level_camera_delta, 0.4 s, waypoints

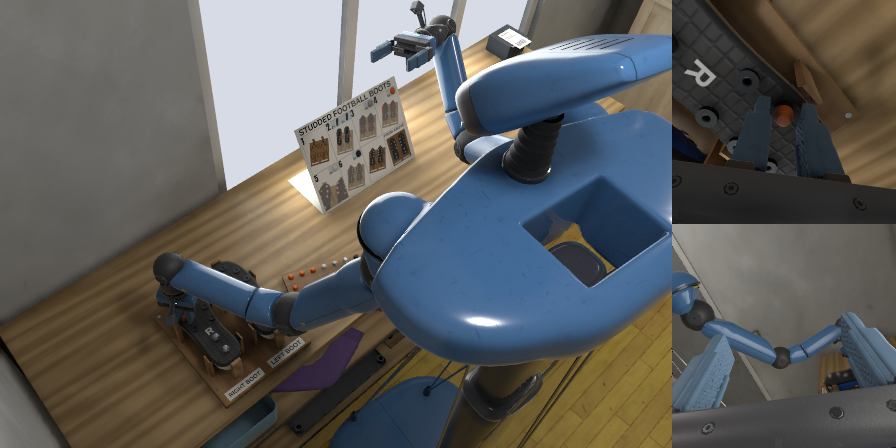R 172 943 1242, -64 -13 -76, -76 24 60, 94. L -341 1456 819, 0 100 0, -98 0 18, 25. Base. Camera 2388, 3 79 61, 100 -4 0

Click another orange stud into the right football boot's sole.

R500500500 L507477503 B500500500
